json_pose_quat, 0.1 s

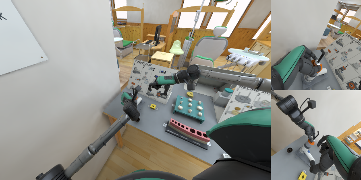R 427 -288 238, 17 25 -95, 52 80 30, 37, tips 15 11 114, 15 83 114, 7 44 74, -10 40 66, -21 39 60. L 500 -167 184, 50 -65 -57, -80 -60 -1, 9, tips 15 -30 125, 15 -64 125, 7 -45 65, -10 -42 58, -22 -41 53. Base. Head -20 40. Camera 86 -29 611, 71 -26 -65, -34 -94 0
{"right": {"position": [0.427, -0.288, 0.238], "rotation": [0.044, 0.282, 0.947, 0.145], "gripper": 0.037, "thumb": [0.015, 0.011, 0.114], "index": [0.015, 0.083, 0.114], "middle": [0.007, 0.044, 0.074], "ring": [-0.010, 0.040, 0.066], "little": [-0.021, 0.039, 0.060]}, "left": {"position": [0.500, -0.167, 0.184], "rotation": [0.202, 0.791, -0.398, 0.418], "gripper": 0.009, "thumb": [0.015, -0.030, 0.125], "index": [0.015, -0.064, 0.125], "middle": [0.007, -0.045, 0.065], "ring": [-0.010, -0.042, 0.058], "little": [-0.022, -0.041, 0.053]}, "base": [0.000, 0.000, 0.000], "head": [-0.349, 0.699]}

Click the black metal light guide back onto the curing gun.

{"right": {"thumb": [0.015, 0.010, 0.113], "index": [0.016, 0.083, 0.114], "middle": [0.007, 0.044, 0.073]}, "left": {"position": [0.500, -0.167, 0.183], "gripper": 0.000, "thumb": [0.017, -0.042, 0.122], "index": [0.017, -0.054, 0.122], "middle": [0.007, -0.045, 0.066], "little": [-0.021, -0.041, 0.053]}}
